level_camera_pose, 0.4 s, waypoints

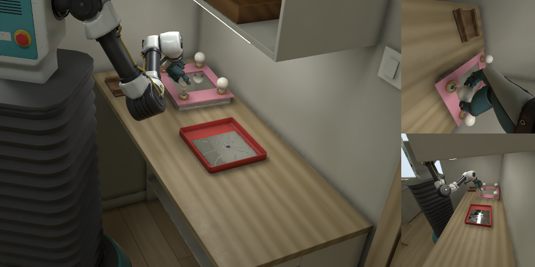R -11 915 1737, 58 81 13, -55 26 79, 36, tips 16 20 124, 24 71 125, 6 71 125, -10 42 56, -22 41 52. Base. Camera 1033, 3 55 83, 100 -6 0
R497729684558581513445526579036t500500500i500500500m500500500r500500500l500500500 B500500500

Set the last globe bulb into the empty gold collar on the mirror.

R498730685559580515444527578021t502525494i498487497m499488496l501499501
